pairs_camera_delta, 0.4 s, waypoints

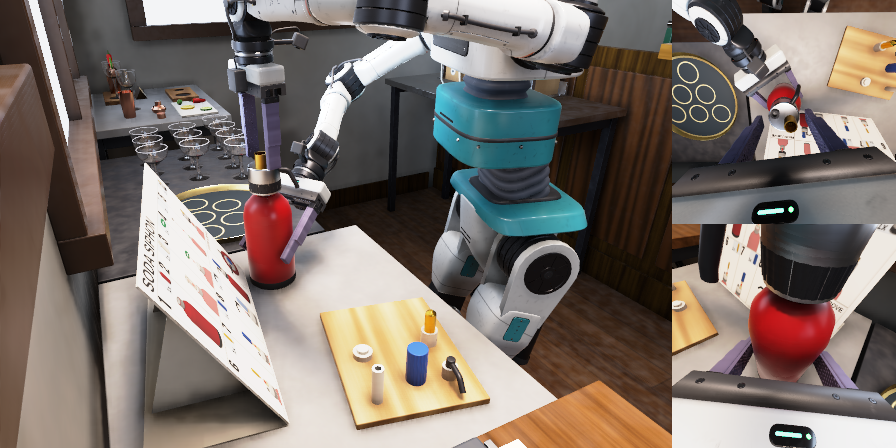R -139 51 979, -42 84 -35, -85 -22 48, 93. L -135 -125 905, 2 90 45, 55 36 -75, 77. Base. Camera 1295, -2 -89 -45

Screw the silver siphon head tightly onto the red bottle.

R: position x=-1 y=-1 z=+0 rotation rx=+0.3 ry=+0.4 rz=-0.3 grip=-10 | L: rotation rx=-0.9 ry=-45.9 rz=-22.8 | base forward=+0 left=+0 turn_left=+0.0
